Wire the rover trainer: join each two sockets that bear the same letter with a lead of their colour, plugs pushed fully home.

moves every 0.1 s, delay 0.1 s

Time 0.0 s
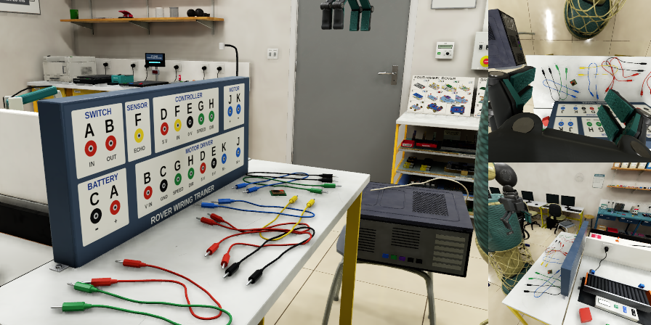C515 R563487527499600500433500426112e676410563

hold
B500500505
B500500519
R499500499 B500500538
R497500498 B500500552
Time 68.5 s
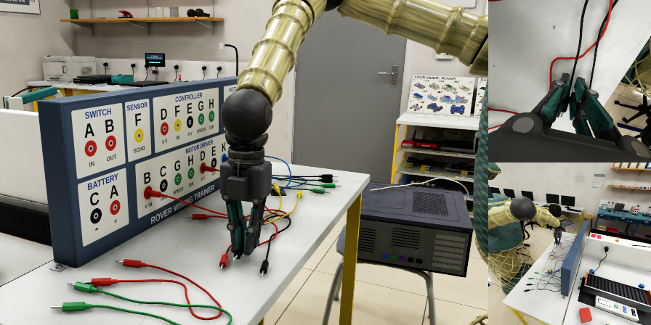C515 R504578443500600500593500463011e551460535

R485473497500520500500e504485494
R478482495500528500500e500487487
R474490494500534500500e496491481
R471493492500537500500e494493477
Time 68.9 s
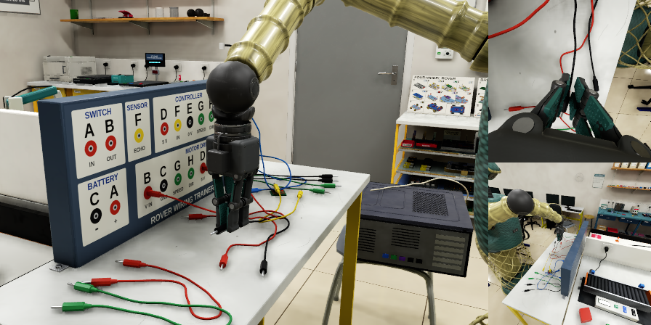C515 R495570441500600500571500429011e551455530

R469494491500537500500e493494475
R467494490500538500500e492495473
R466495490500538501500e492496472
R465495489500538501500e492498471
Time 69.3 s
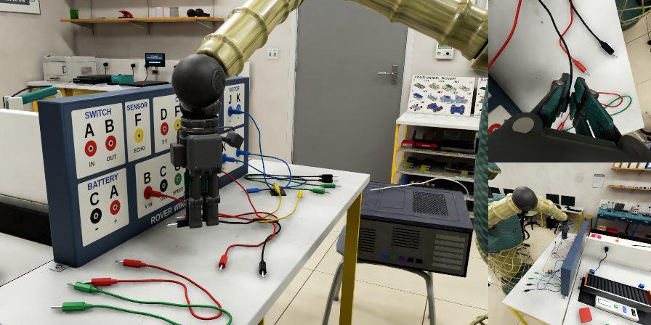C515 R481567437500600500521500402011e548453518

R466495490500536500500e491500471
R466495491500534500500e491502472
R468497492500530501500e492504474
R471499496500523501500e493507480
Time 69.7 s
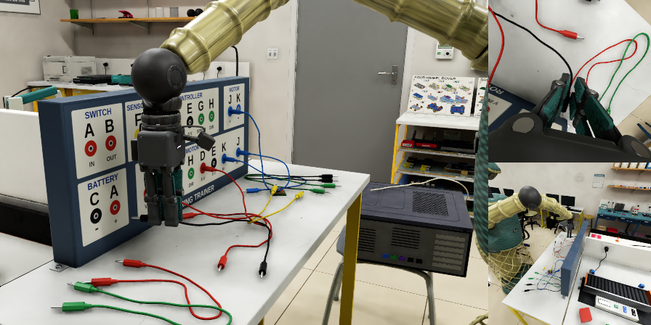C515 R466566433500600500471500404011e544454506

R475500499500516501500e493509486
R480503504500508501500
R483505506500503500500
R487504506
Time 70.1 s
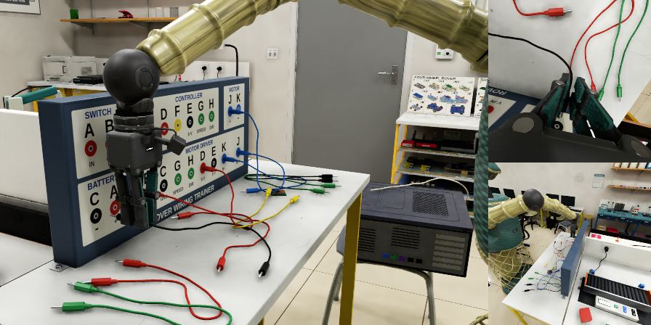C515 R456567434500600500456500410011e541459502

R490504505
R494503503500500501500
R497501501
hold
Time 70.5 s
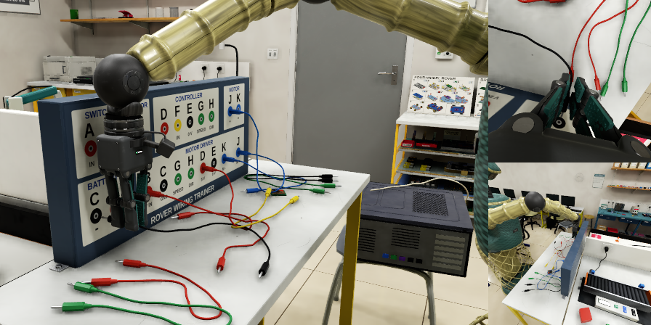C515 R453568436499600500456499410011e540461502

hold
hold
R499500500500501500500
R497500501500502500500
R494501502500502500500
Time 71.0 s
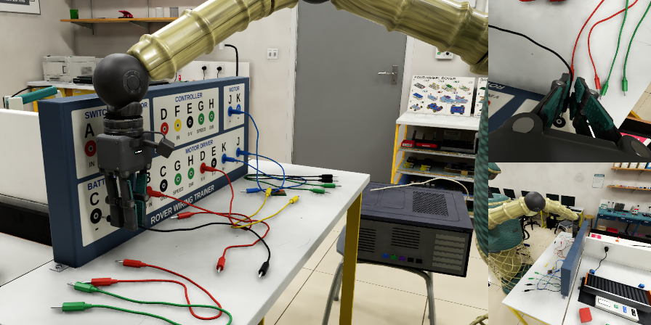C515 R453568436499600500455499411011e540461501

R492501503
R492500503500501500500
R493499503
R495500503
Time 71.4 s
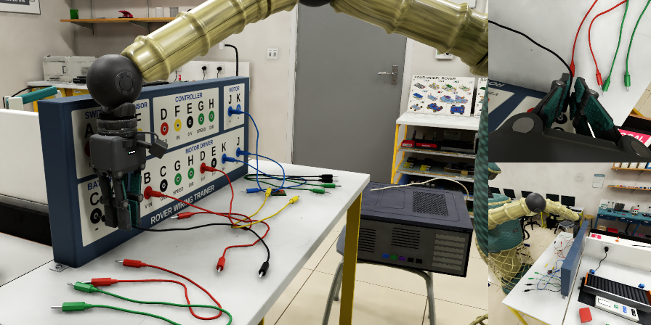C515 R450568437500600500453499412011e539463501

R496500502
R498500501
R498500501
hold
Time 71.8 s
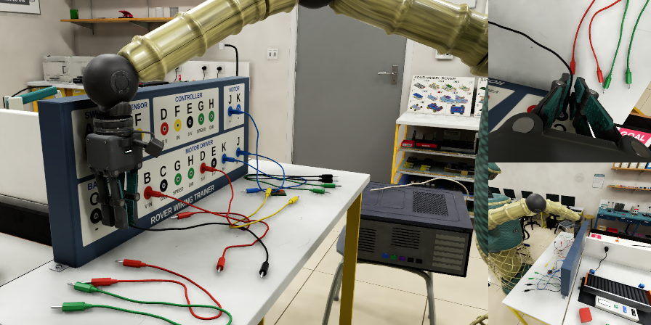C515 R449568438500600500453499412011e539463500

hold
R497500502
R496500502500500501510
R496500502500500501505
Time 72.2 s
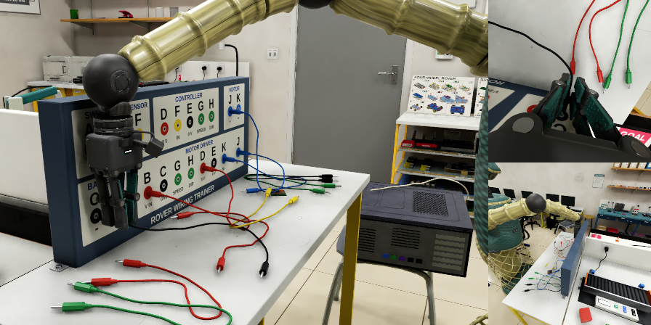C515 R449568438500600499453499412011e539463500

hold
hold
hold
R505500498501499502500e501497502
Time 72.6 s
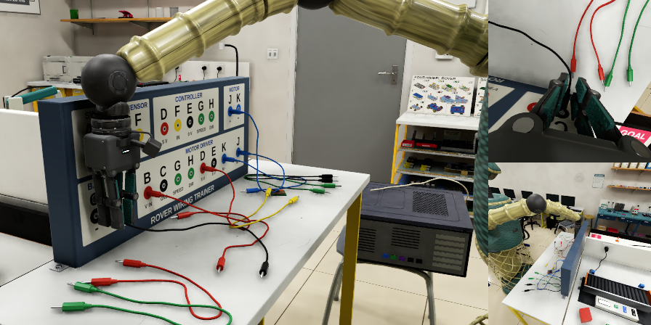C515 R448568438499600500453499412016e539464500

R509500497502498503500
R510500497502498503500
R509500497502498503500
R505500498
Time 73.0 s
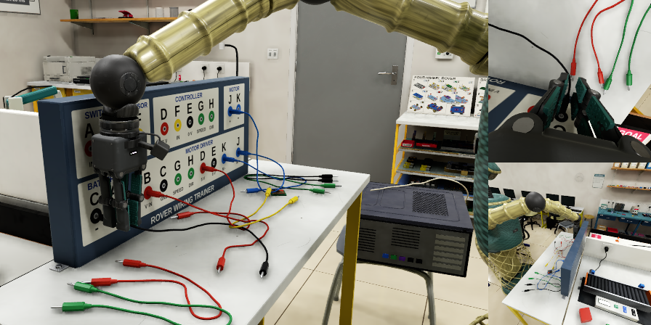C515 R451568437495600502456499410016e541459501

hold
hold
R500500499500500500491
hold
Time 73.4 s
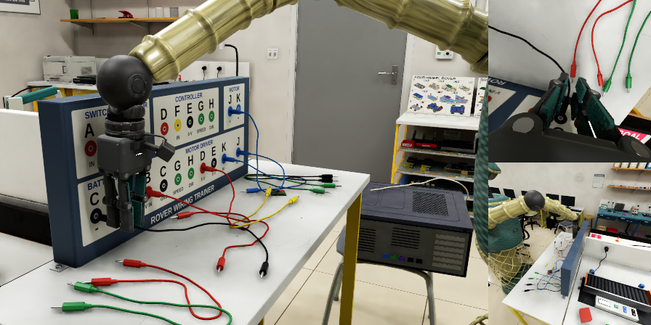C515 R452568437494600503456500410016e541459500

hold
hold
R498499501
R496499503
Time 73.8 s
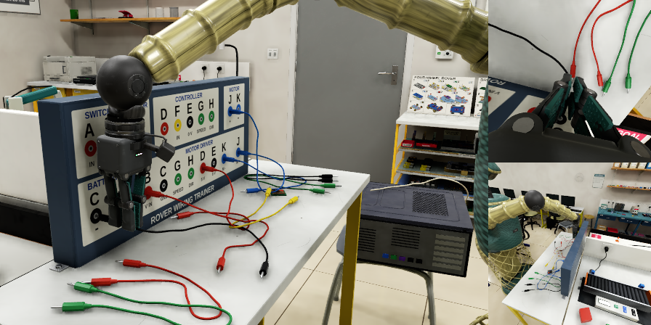C515 R452568437494600503456500410007e541459500

R491499506
R487499510
R485500511
R483499512
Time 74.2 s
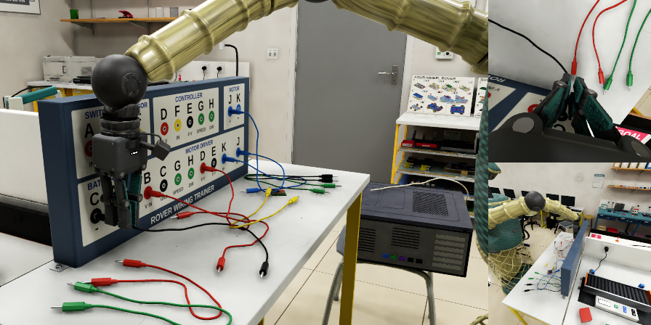C515 R449568438495600502457500410008e540461500

R482498513
R482498513
R482499513
Re500501503
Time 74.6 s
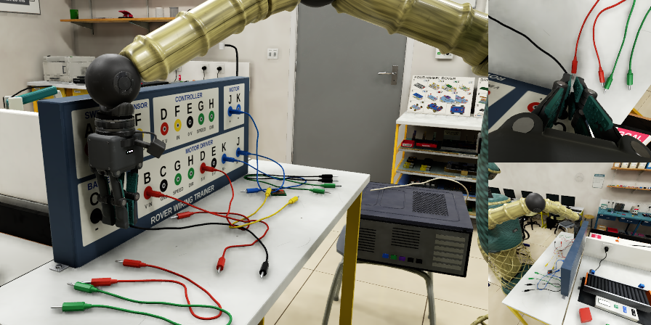C515 R449568438498600501457500410008e539463500

R485500511
R490500507
R494501504
R498501502
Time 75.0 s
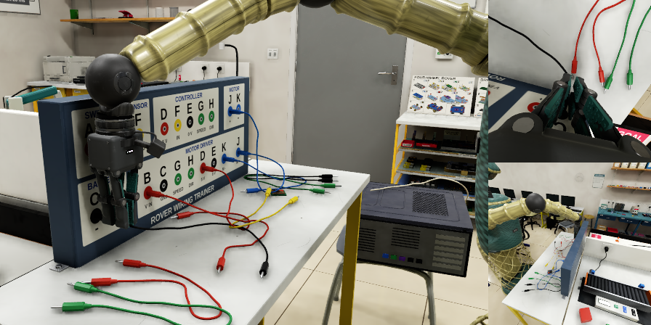C515 R449568438497600501457500410008e540462501

R500501501501501504516
hold
R499500501501500501500
hold
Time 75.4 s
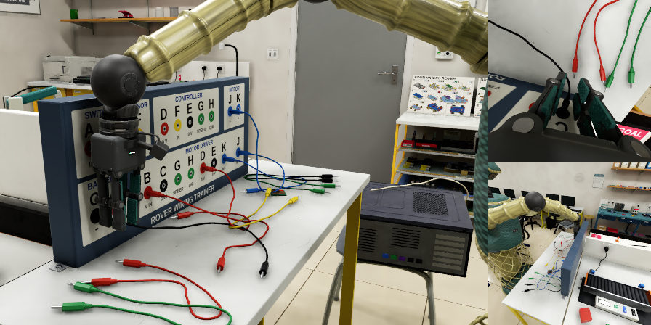C515 R449568439494600502456499410024e540461500

R500500498
hold
hold
R501500501
R501500501
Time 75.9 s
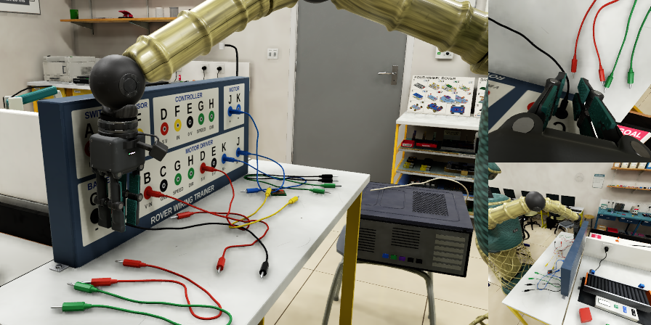C515 R449568438494600502456499410024e540460500

R501495500
R503485499
R508474496e508484504
R514464494e511477505
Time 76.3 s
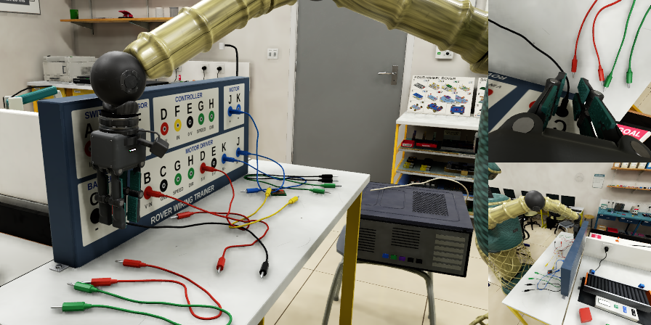C515 R450564438494600502456499410024e542456501

R520467494500495500500e513475508
R527478495500489500500e513478513
R534491499500481499500e512485520
R539498503500472498500e512490528
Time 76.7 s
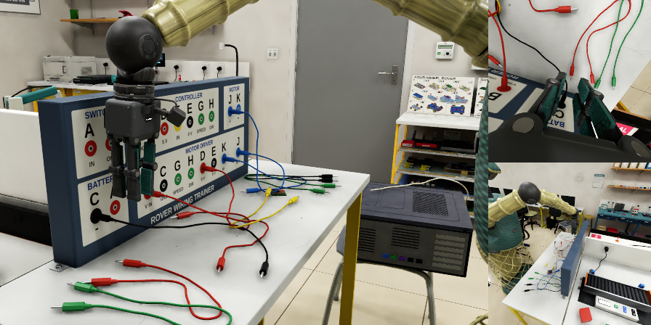C515 R460552435493600502467499406024e548447506

R543503506500466498500e511495533
R543506507500464498500e511500535
R542507507500463498500e509504533
R540507506500462498500e508506531
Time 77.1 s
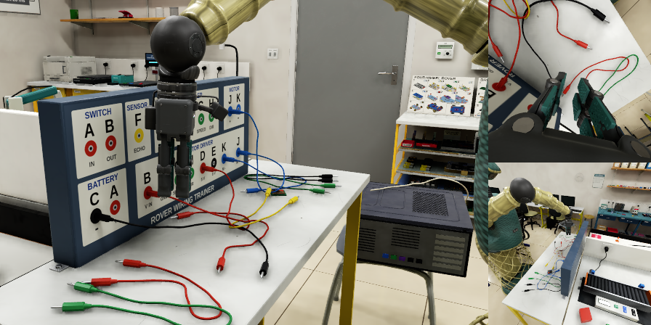C515 R478554438495600499517500401024e553445521

R539507506500463498514e507507529
R538508505501462498500e506509526
R536508504501462498500e505510523
R535507503501463499500e505510522
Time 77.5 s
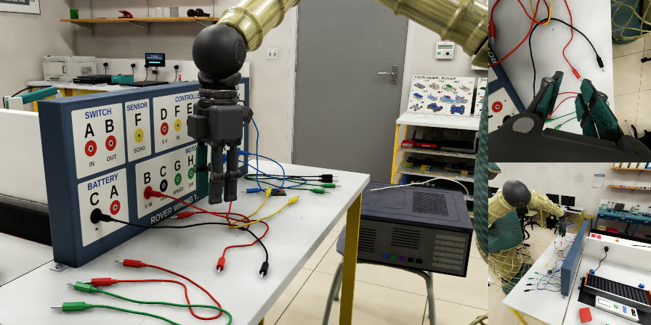C515 R495557440497600498568501426038e556448532

R532507502501466499500e503509517
R530508500501468499500e502509513
R524512500501474499500e499510508
R517519499501481499500e495513504
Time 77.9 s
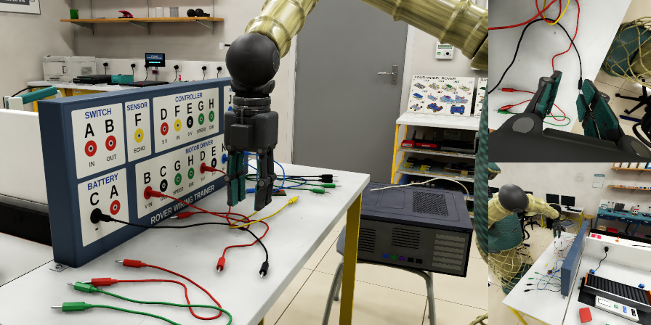C515 R508561441499600499595501468038e557452538

R510527499500488499500
R505533499500494499500
R501532500e490516495
R500527500e491516496
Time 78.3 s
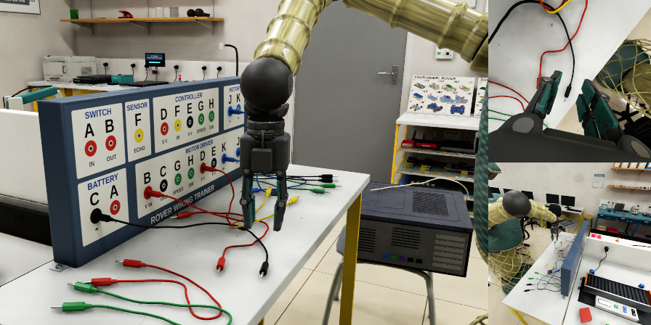C515 R512573441500600500599500483038e553459537

R500519500e494511498
R500510500e497505498
R500504500e499502499
Re499502499
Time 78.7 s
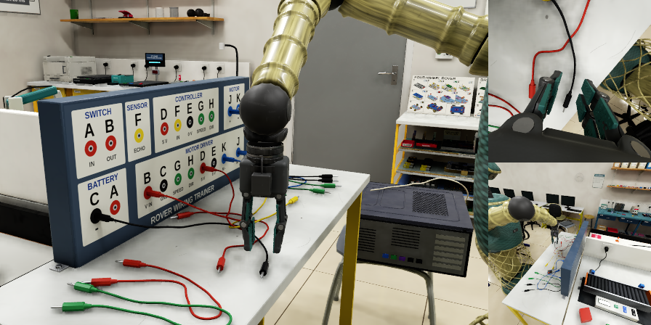C515 R512580441500600500599500483038e551462536

hold
R500500500
hold
R501501499500500500483
R501503497
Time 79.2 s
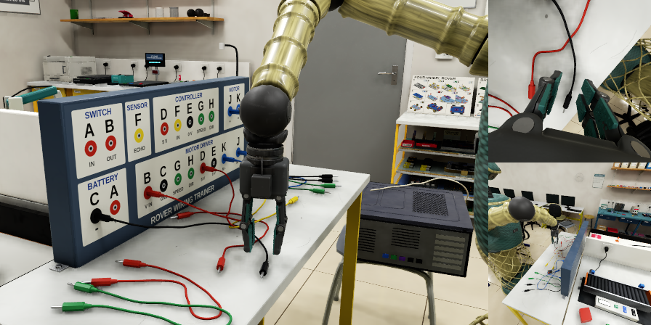C515 R512580441500600500599500483038e551462536

R502506494500501500500
R503510491
R503512491
R501510495
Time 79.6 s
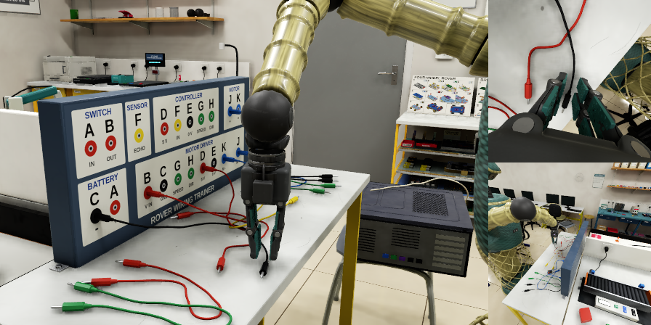C515 R513584438500600500598500482021e549464533

R501507498500501500500
R501505500
R500503500500500500479
hold
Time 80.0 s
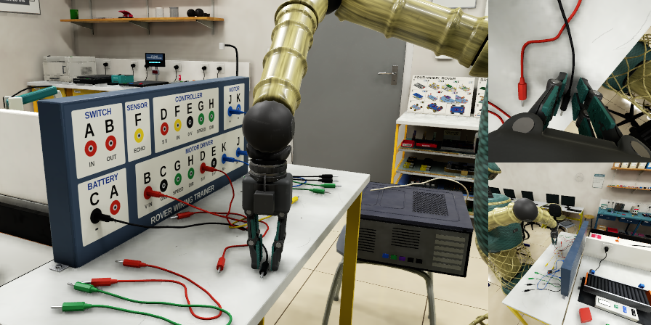C515 R513587437500600500598500481021e548465532

hold
hold
R501497500e501501503
R501492500e502498503
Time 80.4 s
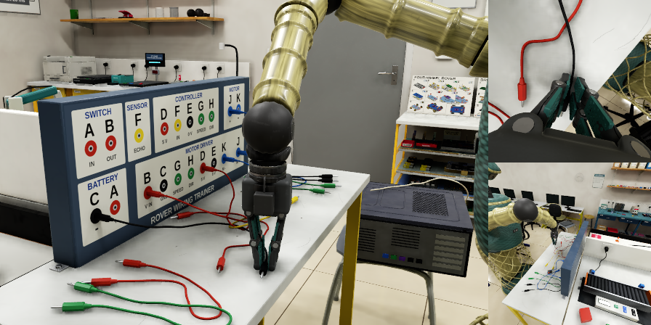C515 R513586437500600500598500482011e548465532

R500480500e506489504
R500464499e511480506
R499452500500502500500e515475507
R497446501500506500500e517472507
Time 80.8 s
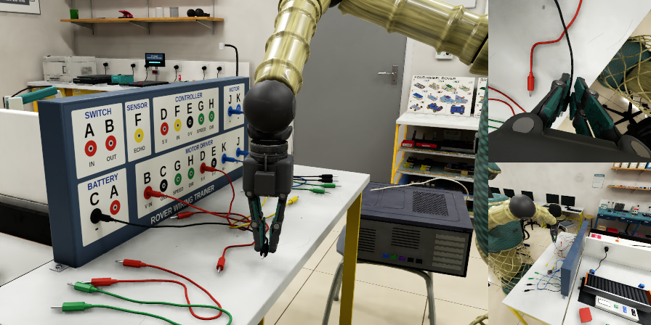C515 R513572437500600500598500480011e552457535

R493446502500513500500e517471504
R489448502500521500500e517470500
R486454505500529499500e516472498
R484462510500535499500e516474498
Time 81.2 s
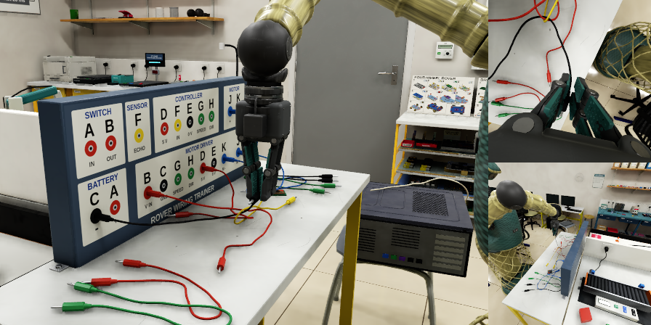C515 R509550438499600499588500452011e560445536

R482472517500538500500e515477499
R481484524501538500500e514482501
R480495531501538500500e512486503
R480504536500538500500e511491506
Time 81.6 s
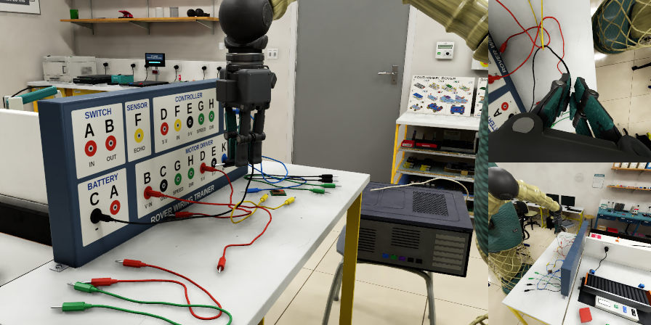C515 R501542448500600500547500412011e566436536

R480509539500538500500e509494507
R480512539500537500500e506496506
R478512539501535500500e504497504
R478512536501533500500e502499502
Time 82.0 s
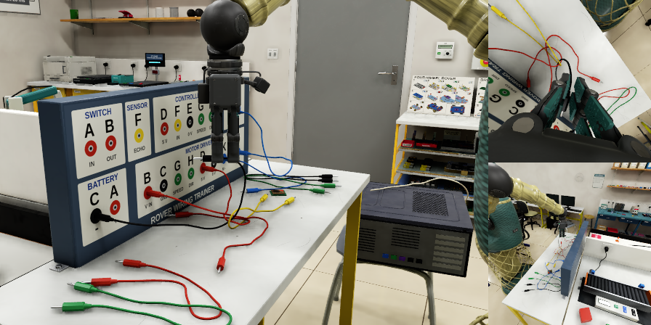C515 R492547465500600499493499400011e569435539

R478514533501529501500e500502501
R480517528500523501500
R482523521500515500500
R482529514500508500500
